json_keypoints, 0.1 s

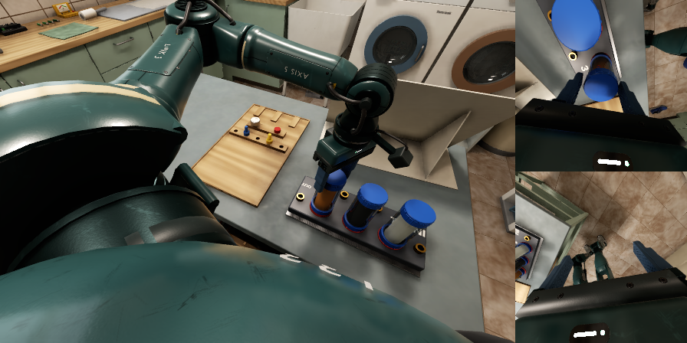R 327 -336 295, 1 -1 -100, -38 -92 1, 110. L 397 180 149, 0 1 -100, -98 19 0, 64. Base. Head 50 49. Camera 80 59 520, 42 50 -76, 76 -65 0
{"right": {"points": [325.5, -334.3, 414.6, 351.8, -275.6, 294.2, 301.9, -395.6, 295.0]}, "left": {"points": [397.2, 178.3, 268.5, 356.1, 187.6, 148.6, 438.6, 171.7, 148.5]}, "base": [0.0, 0.0, 0.000], "head": [0.865, 0.859]}

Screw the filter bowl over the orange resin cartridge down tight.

{"right": {"points": [325.5, -334.3, 414.4, 351.7, -275.6, 294.0, 301.9, -395.7, 294.8]}, "left": {"points": [397.7, 178.4, 268.5, 363.8, 174.6, 148.5, 431.0, 184.7, 148.5]}, "head": [0.863, 0.859]}
